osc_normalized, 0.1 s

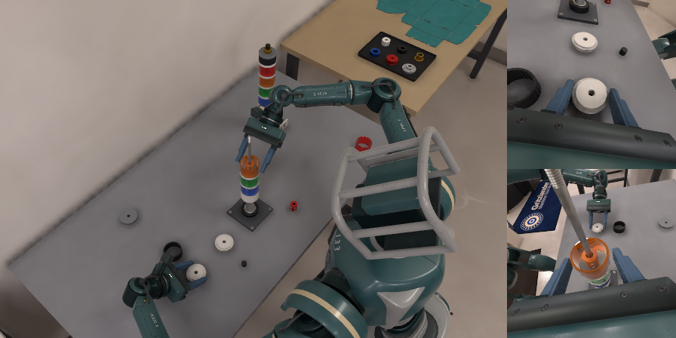R 470 -48 246, -14 81 -57, 98 18 0, 67. L 446 235 23, -14 -81 -57, -98 17 0, 57. Base. Camera -38 552 1239, 39 -47 -79, -77 -64 0

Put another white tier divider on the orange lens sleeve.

[-0.006, -0.065, -0.017, -0.001, -0.001, 0.015, -0.22, 0.009, -0.053, 0.124, 0.000, 0.000, 0.000, 0.10, 0.000, 0.000, 0.000]
